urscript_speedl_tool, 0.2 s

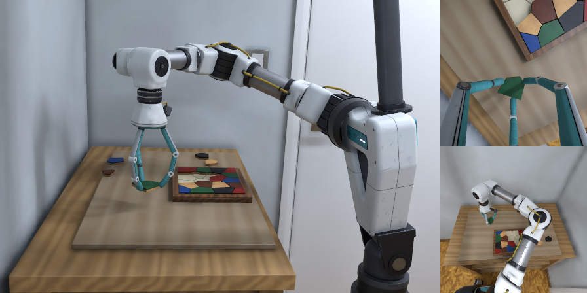R -162 400 1153, -1 100 0, 57 0 -82, 50, tips 0 -31 199, 28 16 199, -27 15 199. Base. Camera 476, 1 25 97, 100 -4 0

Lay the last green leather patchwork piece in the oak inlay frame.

speedl(in_tool([0.213, -0.122, 0.001, 0.00, 0.00, 0.89]), a=5)
rq_move(204)
set_thumb([0.000, 0.000, 0.000])
set_index([0.000, 0.000, 0.000])
set_middle([0.000, 0.000, 0.000])
set_base([0.000, 0.000, 0.00])
